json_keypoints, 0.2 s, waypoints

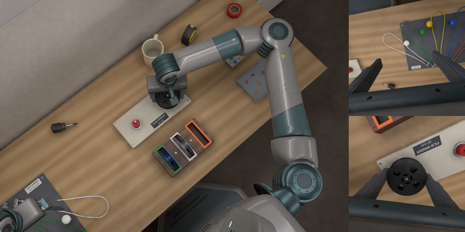R 554 -169 60, 0 0 -100, 51 86 0, 91. L 425 365 308, 0 0 -100, 0 100 0, 128. Base. Camera 219 76 1265, 21 -17 -96, -63 -78 0
{"right": {"points": [553.8, -168.6, 179.7, 525.3, -216.6, 59.9, 582.4, -121.5, 59.5]}, "left": {"points": [425.1, 364.7, 428.1, 424.9, 438.5, 308.0, 424.9, 290.5, 308.2]}, "base": [0.0, 0.0, 0.000]}

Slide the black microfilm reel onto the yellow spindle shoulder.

{"right": {"points": [553.5, -168.5, 171.9, 527.5, -212.0, 52.0, 579.4, -125.5, 51.8]}, "left": {"points": [425.0, 364.9, 428.0, 424.8, 438.8, 307.9, 424.8, 290.8, 308.1]}, "base": [0.0, 0.1, 0.000]}
